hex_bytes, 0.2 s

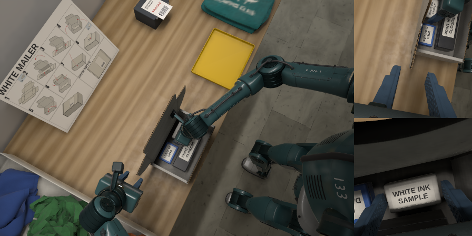R 8 998 204, -23 97 12, 45 0 89, 78. L -138 783 17, 19 90 38, 89 0 -45, 36. Base. Camera 1824, -1 97 25, 100 1 0

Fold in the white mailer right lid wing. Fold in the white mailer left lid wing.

82E7FF6C88008008003CE800800800800800800AC5800800800
